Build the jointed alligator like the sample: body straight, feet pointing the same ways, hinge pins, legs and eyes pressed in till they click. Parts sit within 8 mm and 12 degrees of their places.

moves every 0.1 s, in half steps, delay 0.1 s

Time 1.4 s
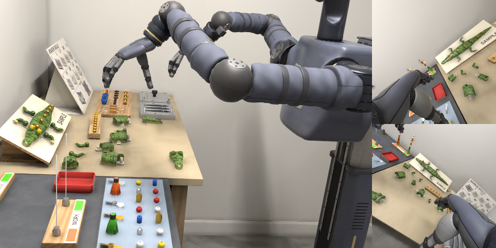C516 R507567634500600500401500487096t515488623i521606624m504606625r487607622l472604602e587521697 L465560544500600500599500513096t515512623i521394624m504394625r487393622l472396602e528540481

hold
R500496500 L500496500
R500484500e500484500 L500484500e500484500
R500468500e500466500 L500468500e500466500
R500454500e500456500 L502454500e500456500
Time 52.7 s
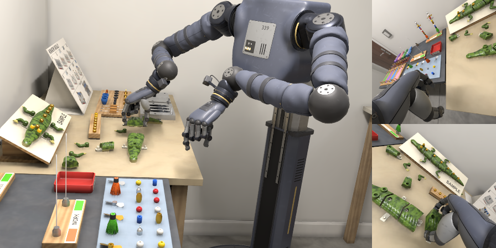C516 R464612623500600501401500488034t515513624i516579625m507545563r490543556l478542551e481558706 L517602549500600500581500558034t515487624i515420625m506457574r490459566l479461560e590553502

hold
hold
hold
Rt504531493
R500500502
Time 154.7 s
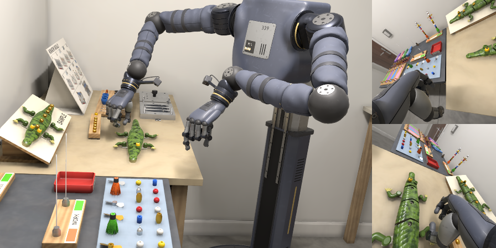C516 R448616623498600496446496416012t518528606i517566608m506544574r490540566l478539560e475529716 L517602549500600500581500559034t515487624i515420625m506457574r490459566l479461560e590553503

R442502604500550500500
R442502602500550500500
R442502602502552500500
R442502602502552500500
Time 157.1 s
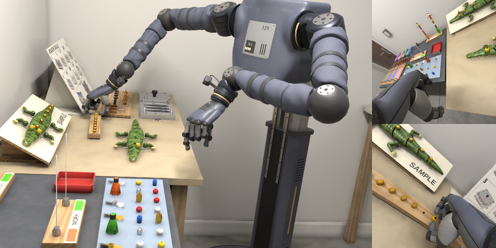C516 R419624670496600499401496484009t518529606i518564608m506544574r490540566l478539560e483526725 L517602549500600500581500559034t515487624i515420625m506457574r490459566l479461560e590553503

Ri500495500
Rt500503500i500495500
Rt500503500i500495500
Rt500503500i500495500
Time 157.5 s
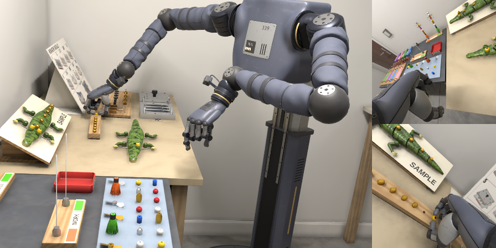C516 R419624670496600499401496484005t517532606i518559608m506544574r490540566l478539560e483526725 L517602549500600500581500559034t515487624i515420625m506457574r490459566l479461560e590553503

Rt500503500i500499500
Rt500500499i500499499
Rt501502498i501497498m500500498r500500498l501500498
Rt501504498i501494497m500500497r500500497l501500497
hold
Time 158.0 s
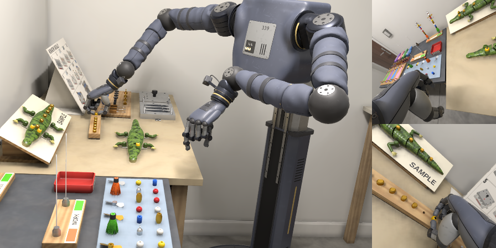C516 R419624670496600499401496484003t518533606i519558607m506544574r490540566l479539560e483526725 L517602549500600500581500559034t515487624i515420625m506457574r490459566l479461560e590553503

Rt500505499i501494498m500500497r500500497l501500497
Rt500505498m500500497r500500497
Rm500500497l500500498
Rm500500497r500500497l500500498
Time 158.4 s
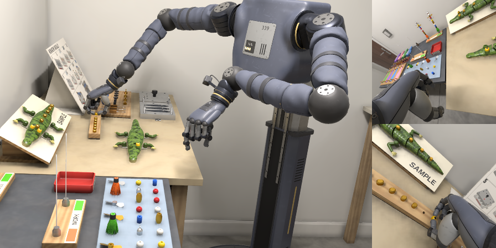C516 R419624671496600499401496484002t518534606i519557608m506544570r491540561l480539556e483526725 L517602549500600500581500559034t515487624i515420625m506457574r490459566l479461560e590553503

hold
Rm500500497r499500497l500501498
R500494500
R503484496502498500500m500500497r500501498l500501498
R509476483502492500500
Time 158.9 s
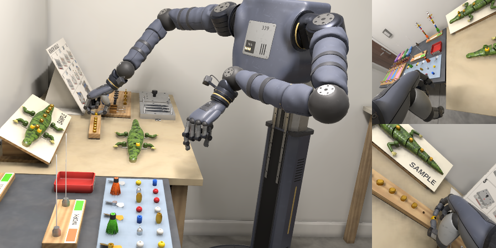C516 R419623671496600499401496484001t518534606i519557608m506544566r490540558l479540553e483526726 L517602549500600500581500559034t515487624i515420625m506457574r490459566l479461560e590553503

R518478464500482500500
R531486436500468500500i501493496m500501498r499501499l500501499
R543494412500456500500
R549496399498450500500
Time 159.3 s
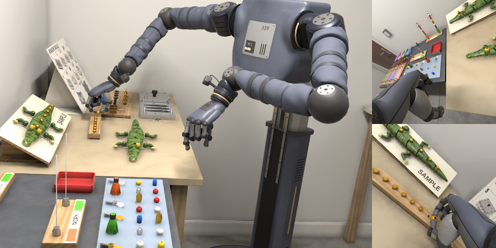C516 R423619663496600499405496470002t518534606i519557608m506544564r490541557l479541552e483525726 L517602549500600500581500559034t515487624i515420625m506457574r490459566l479461560e590553503

R552496397498450500500r500502499
R552498395500448500500
R554498395500448500500e468514460
R554498395500448500500
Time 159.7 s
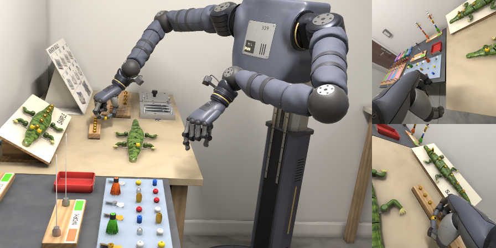C516 R435619638497600498426496433002t518534606i518557608m506545562r490543556l478541551e477530719 L517602549500600500581500559034t515487624i515420625m506457574r490459566l479461560e590553503

R552496395498448500500
R552498395498448500500
R550496397500448500500
R552498397500448500500
